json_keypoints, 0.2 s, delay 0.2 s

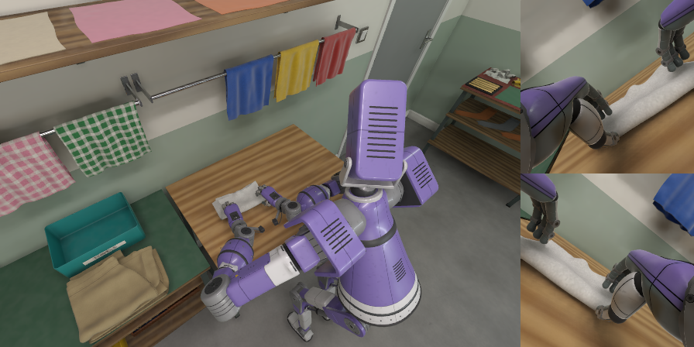R 472 68 35, 55 1 -84, 84 3 55, 32, tips 15 23 124, 21 70 125, 4 71 125, -13 71 121. L 486 226 37, 54 -11 -84, -82 17 -55, 32, tips 15 -23 125, 21 -70 125, 4 -70 125, -12 -71 122. Base. Camera -91 528 1052, 51 -41 -75, -61 -80 2
{"right": {"points": [405.9, 66.3, 135.8, 449.8, 67.4, 21.1, 493.5, 68.7, 49.7], "thumb": [15.0, 23.2, 124.0], "index": [20.9, 70.4, 125.3], "middle": [4.1, 70.6, 125.1], "ring": [-12.5, 71.3, 121.5]}, "left": {"points": [421.5, 238.9, 137.3, 464.8, 230.3, 22.8, 507.2, 221.7, 51.2], "thumb": [15.1, -23.4, 124.5], "index": [20.7, -69.9, 125.3], "middle": [4.1, -70.4, 125.2], "ring": [-12.4, -71.2, 121.6]}, "base": [0.0, 0.0, 0.000]}

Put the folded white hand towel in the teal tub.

{"right": {"points": [405.0, 66.7, 125.7, 450.5, 67.4, 11.5, 494.1, 68.6, 41.1], "thumb": [15.1, 22.9, 124.0], "index": [20.9, 70.9, 125.3], "middle": [4.1, 70.7, 125.1], "ring": [-12.5, 71.2, 121.5]}, "left": {"points": [422.0, 238.8, 126.6, 466.4, 230.3, 12.5, 508.7, 221.9, 41.4], "thumb": [15.1, -23.3, 124.5], "index": [20.8, -70.1, 125.3], "middle": [4.1, -70.3, 125.2], "ring": [-12.4, -71.1, 121.7]}}
